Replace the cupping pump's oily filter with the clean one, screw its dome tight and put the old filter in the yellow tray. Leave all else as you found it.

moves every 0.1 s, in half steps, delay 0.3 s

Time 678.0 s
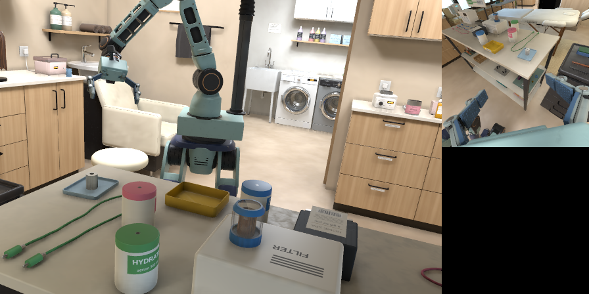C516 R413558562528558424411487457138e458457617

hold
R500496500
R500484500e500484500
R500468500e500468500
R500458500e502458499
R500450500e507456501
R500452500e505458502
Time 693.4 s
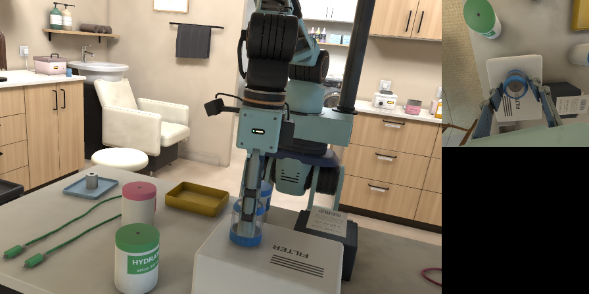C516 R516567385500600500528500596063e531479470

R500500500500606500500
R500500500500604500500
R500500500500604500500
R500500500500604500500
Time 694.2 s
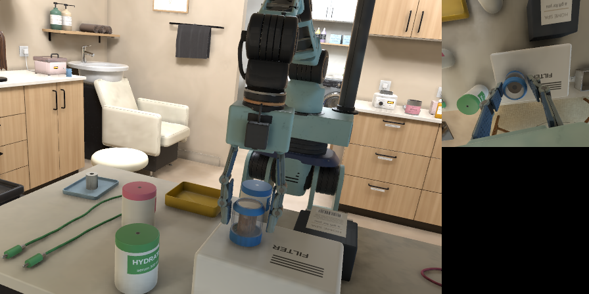C516 R517567385500600500595500468063e537477468

R500500500501604502500
R500500500501604502500
R498500501500604500500
R498500501498604501500
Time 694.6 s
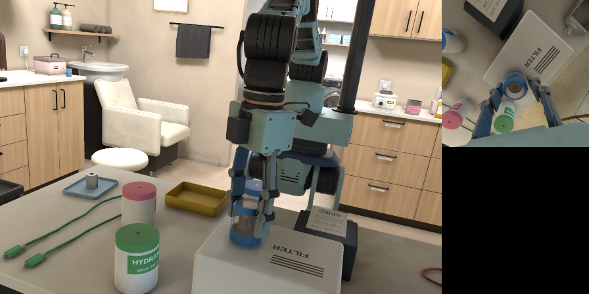C516 R517567385500600500543500410063e541476467

R500500500501604502500e510500498
R502500499500596500500
R498500501500560500500
hold
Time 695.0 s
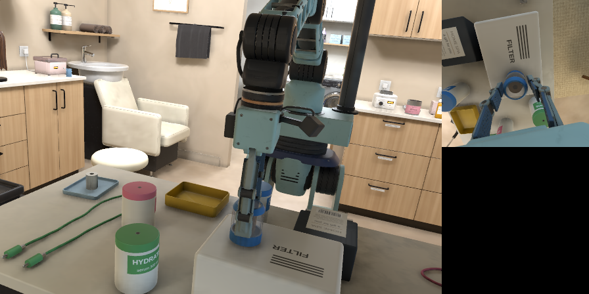C516 R516567385500600500465500406063e545476466

hold
R500502500500500500460
R500502500500500500460
R500500500500498500460
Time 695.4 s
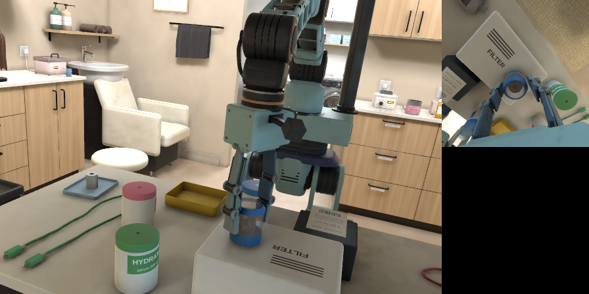C516 R516567385500600500427500432063e546476465

R500500500500498500460
R500500500500500500490
R500500500500500500490
R500500500500492500490
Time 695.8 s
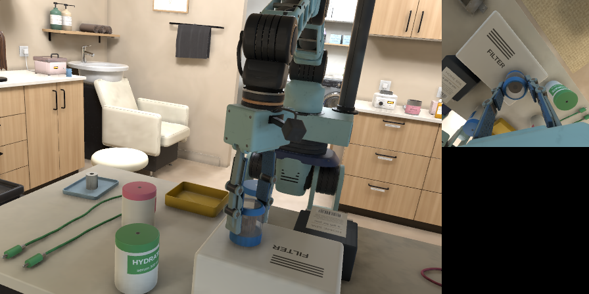C516 R516567385500600500427500432053e546476465

R502500499500456500500
R502500499500416500500
R502500499500398500500
R502500499500396500500
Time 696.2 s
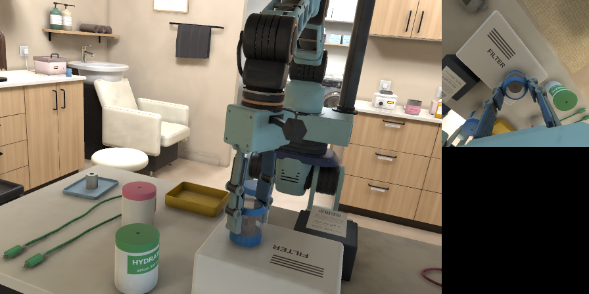C516 R516567385500600500429500430052e545476465

R502498499499396498500
R502498499499396498500
R502498499502396499500
R502498499501396497500
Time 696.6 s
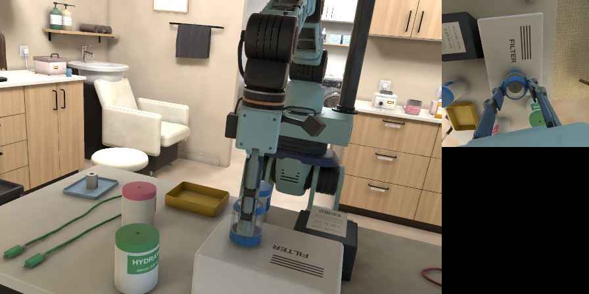C516 R516567385500600500492500400052e543476466

R502498499501394497500
R502498499502396499500
R502498499500396500500
R502498499499396498500
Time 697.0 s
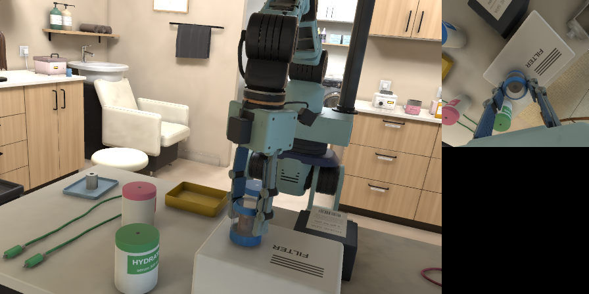C516 R516567385500600500565500424052e539476468

R502498499502396499500
R502498499502394499500
R502498499499396498500
R502498499499396498500
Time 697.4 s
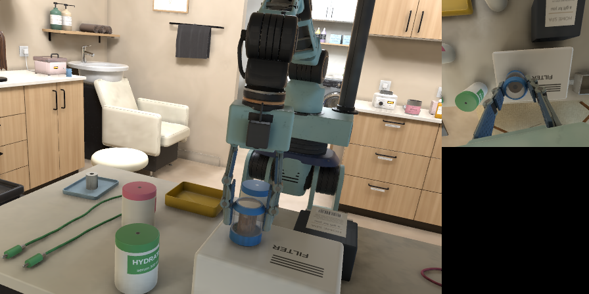C516 R516567385500600500600500494052e536477469

R502498499501396497500e481512506
R502498499501396497500
R504498498501396497500
R504498498501396497500
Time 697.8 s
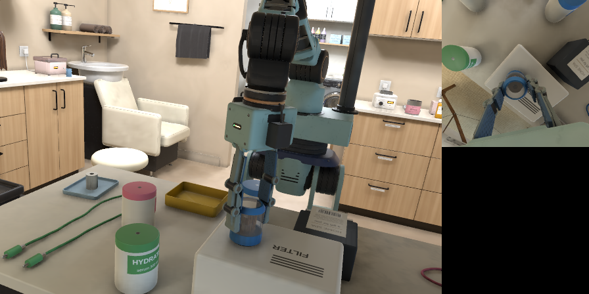C516 R516567386499600500574501568052e533478470

R503498497502396499500
R503498497502404499500
R503498497502440499500
R503498497502478499500
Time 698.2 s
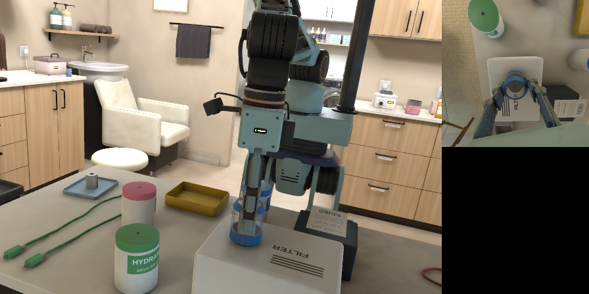C516 R516567386499600499503501600052e530479471

hold
hold
R500500500500500500500
hold
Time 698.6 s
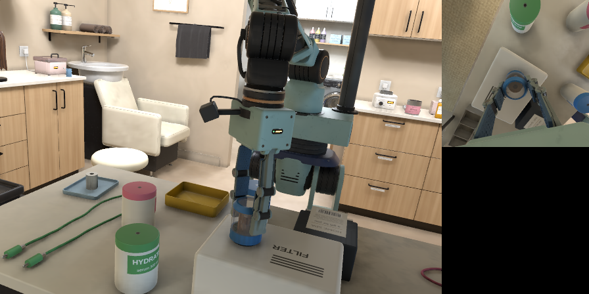C516 R516567386500600499457501590052e528480471

hold
hold
R502500499500502500511
hold
R500500500
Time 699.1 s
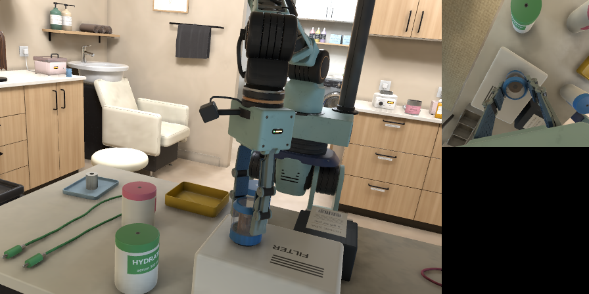C516 R516567386500600499457501590052e528480472

hold
R498500501500502500500
R500500500502536499500
R502498499502580499500
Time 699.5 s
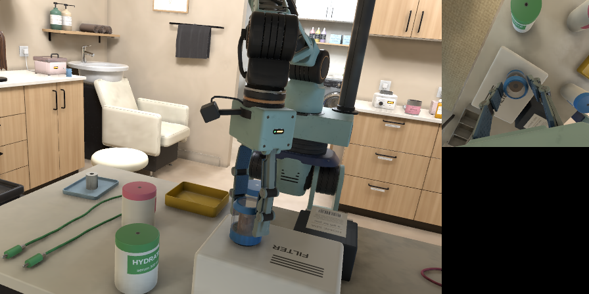C516 R516567386500600499457501590063e528480471

R502500499501600502500
R502500499501604502500
R500500500500604500500
R497498499500604500500
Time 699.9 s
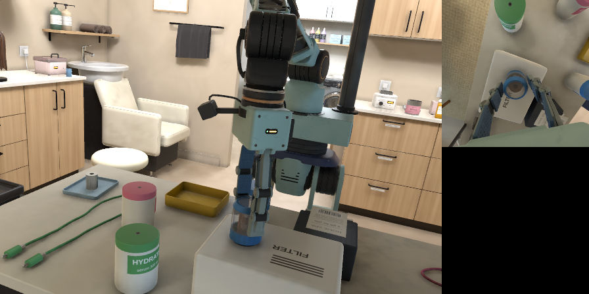C516 R516567386501600500486500599063e529480471

R498500501500604500500
R500500500500604500500
R500500500501604502500
R500500500501602502500
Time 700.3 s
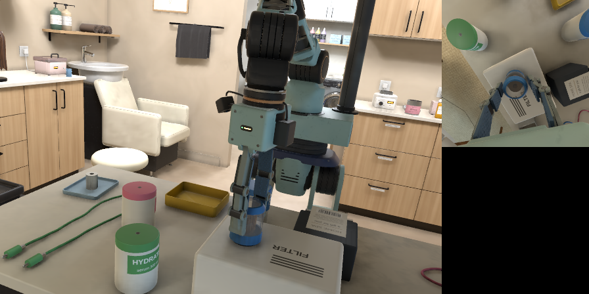C516 R516567385500600500561500579063e533478470

R500500500500606500500e510496498
R500500500500606500500
R500500500500604500500
R500500500500604500500
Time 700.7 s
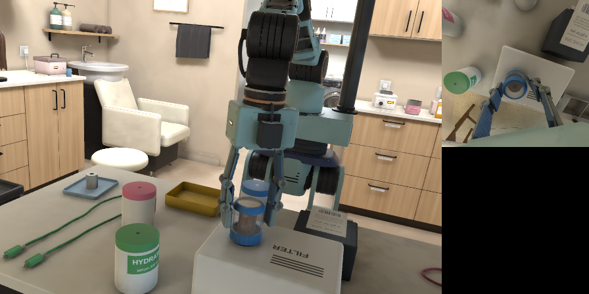C516 R517567385500600500599500512063e537477468

R500500500500604500500
R498500501501604502500
R500500500501606502500
R500500500498604501500
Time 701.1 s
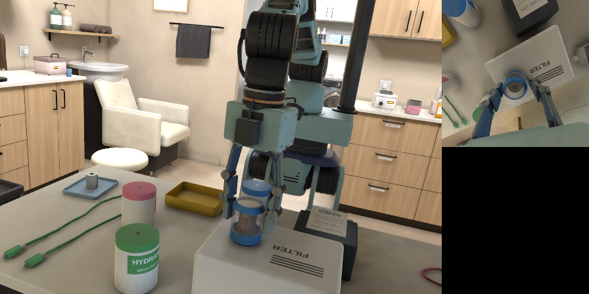C516 R517567385500600500578500437063e539476468

R500500500498604501500
R498500501500606500500
R500500500500606500500
R500502500500602500500e509502496
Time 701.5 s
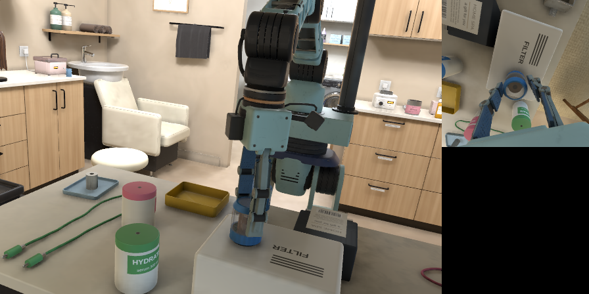C516 R517567385500600500509500400063e543476466

R501500502500568500500
R498500501500526500500
R500500500
R500500500500500500460
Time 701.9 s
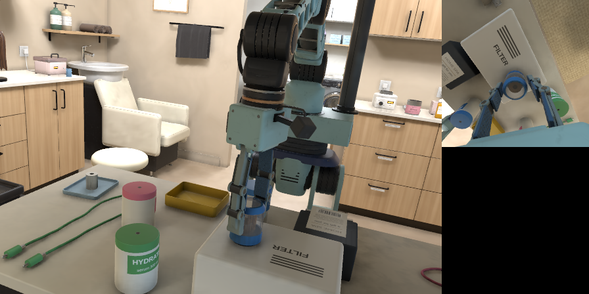C516 R517567385500600500435500424063e546476465

R500500500500500500460
R500500500500500500460
R500500500501498502460
R500500500501498502490
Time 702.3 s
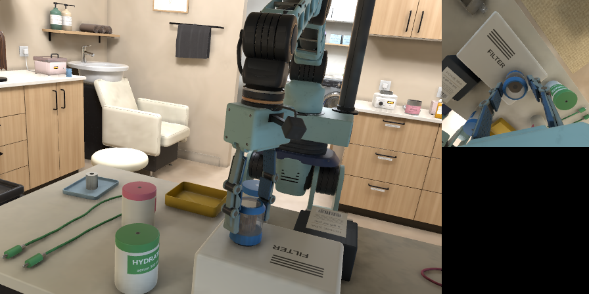C516 R516567385500600500427500432062e546476465

R500500500500500500490
R500500500500498500490
R500500500500464500500
R500500500500422500500
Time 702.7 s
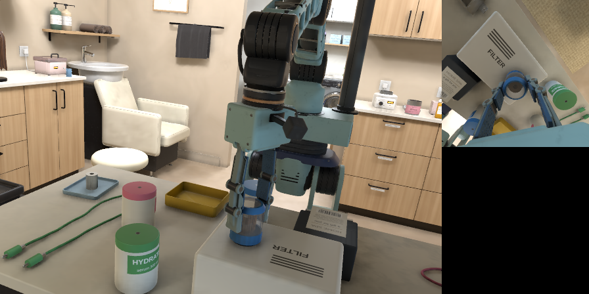C516 R517567385500600500427500432052e547476465

R500500500500400500500
R500500500500396500500
R500500500500396500500
R500498500500394500500
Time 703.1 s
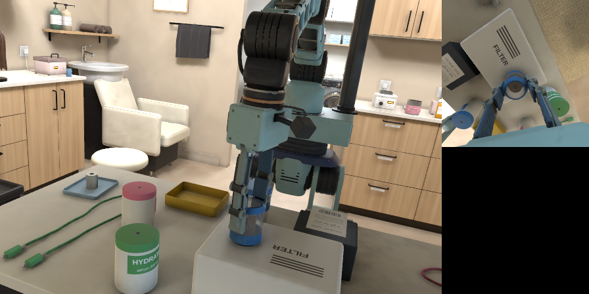C516 R517567385500600500449500414052e545476466

R500498500501394497500
R502498499501394497500
R502498499500394500500
R502498499500396500500
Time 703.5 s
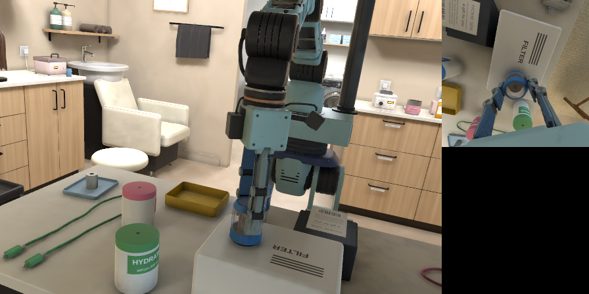C516 R516567385499600500526500404052e542475467

R502498499500396500500
R502498499500396500500
R502498499502394499500
R502496499502396499500
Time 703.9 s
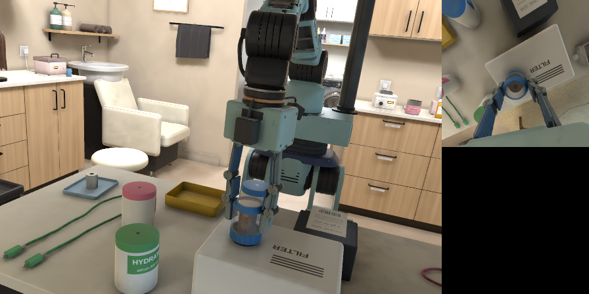C516 R516567386500600500588500452052e539476468

R502496499500394500500
R502496499499394498500e479506507
R502496499499396498500
R504496498499396498500
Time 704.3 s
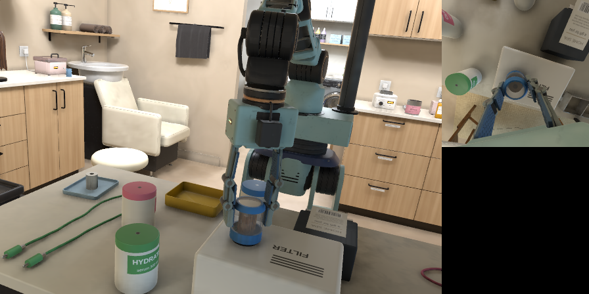C516 R516566386500600500596500529052e536477469

R504496498499394498500
R504496498501396497500
R504494498501394497500
R502498499499398498500
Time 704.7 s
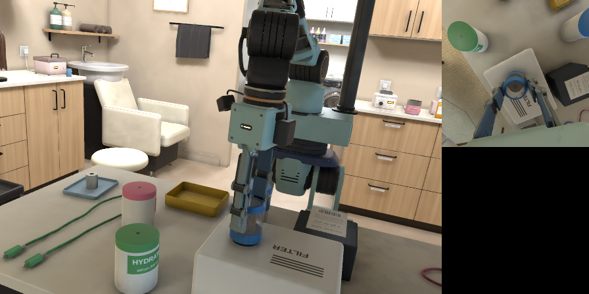C516 R516566386499600500545500589052e532478470

R500500500499430498500
hold
R502502499500496500500
hold
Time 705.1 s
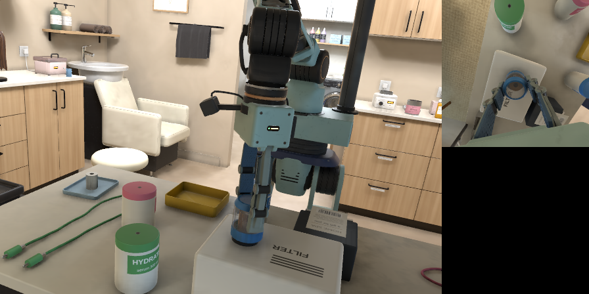C516 R516566385500600500468500595052e529480471

R502498499
R500484500
R500462500
R500432500
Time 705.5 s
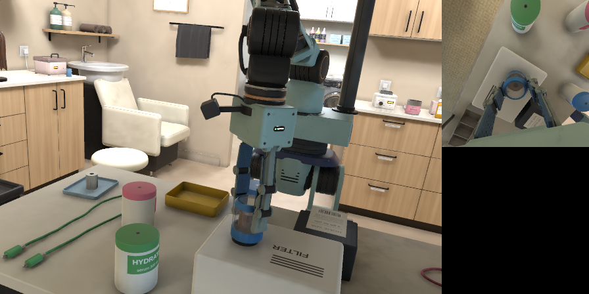C516 R516566385500600500457500590052e529480471

R504408498
R531426491
R565466479
R588508471
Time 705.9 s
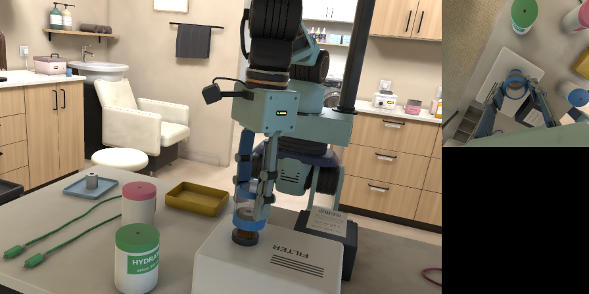C516 R517558385500600499457501591052e530477472

R593534469e537520474
R582556474e528528475
R563568480
R537566489
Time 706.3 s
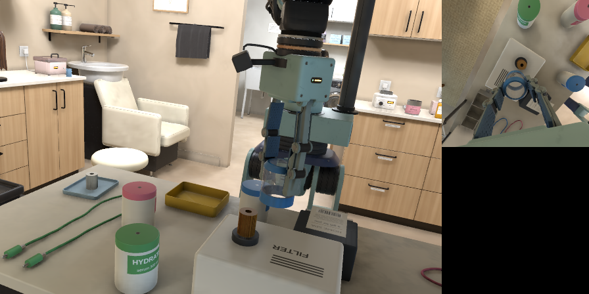C516 R529548381500600500458500591052e538475469

R511552495
R500538500
R500526500
R500512500
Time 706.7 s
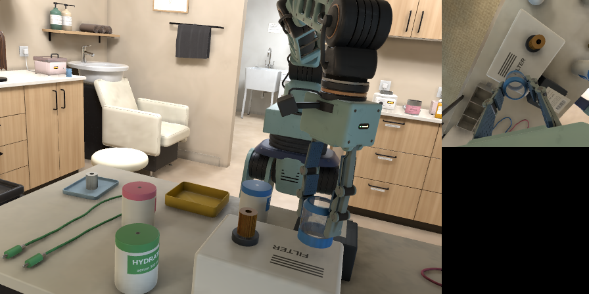C516 R543562377500600500458499591052e543482464

hold
hold
R500500500500500500516
hold
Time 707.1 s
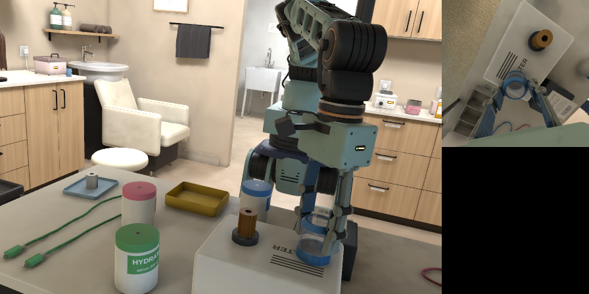C516 R543568377500600500458500591052e542483463

hold
hold
hold
hold
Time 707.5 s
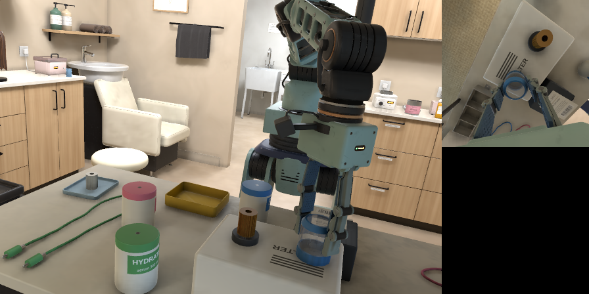C516 R543568377500600500458500591059e542483463

R500496500499498503500
R500482500496494506500
R500464500493488509497
R498444501487482514500
R493436503484476518496
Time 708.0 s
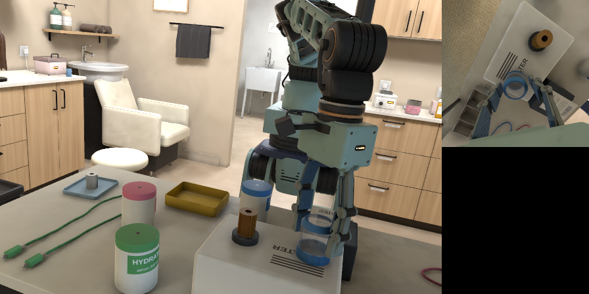C516 R543568377499600499457500590068e542483464

R482446508482474519500
R467466510482474519500
R449488517484476520500
R436504523484476520500
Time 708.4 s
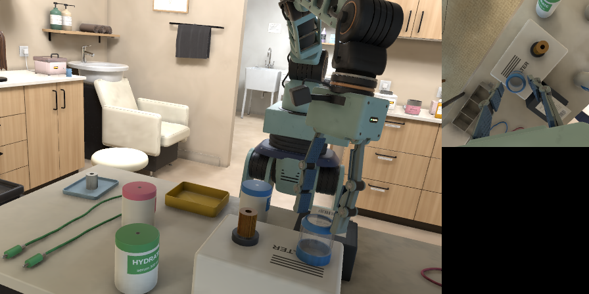C516 R542557377490599490445503584064e542470470

R429514528484474518500
R427516529484476518496
R435514525484478518500e480472541
R453514518487480514500e489478531
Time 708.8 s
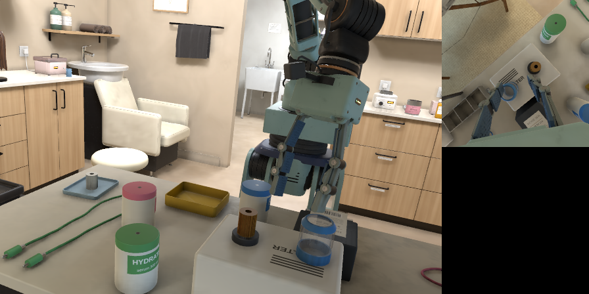C516 R532553380478594474430503571064e539457481

R474510511491486510500e501486517
R493504503494492507500
hold
hold
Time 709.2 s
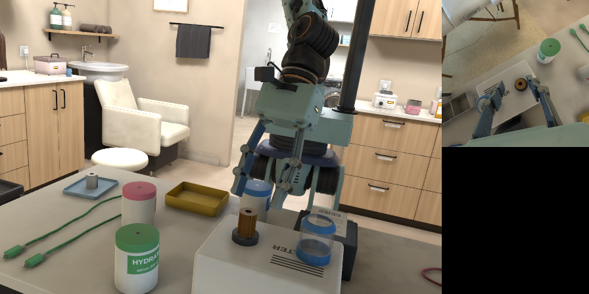C516 R518557386472587459418501557060e535450490

hold
hold
R500514500500500500492
R498528501500500500484
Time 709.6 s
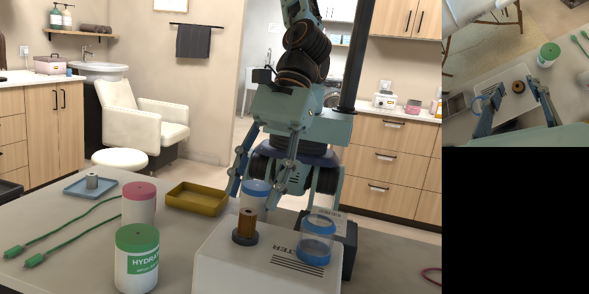C516 R517557386471585455416500554060e536449491

R498540501
R498542501500500500491
R498534501
R500522500
